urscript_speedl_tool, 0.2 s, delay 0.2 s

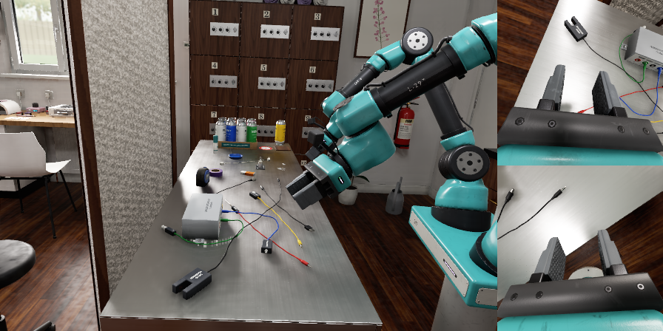R 277 356 1325, -55 81 21, 43 6 90, 46. L 119 273 672, -79 59 -14, -19 -2 98, 40. Camera 479, 1 30 95, 100 -4 0

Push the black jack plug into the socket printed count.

speedl(in_tool([0.044, -0.052, 0.058, -0.49, 0.08, 0.45]), a=5) # right
rq_move(130) # right
speedl(in_tool([0.001, -0.004, 0.002, 0.00, 0.00, 0.00]), a=5) # left
rq_move(148) # left
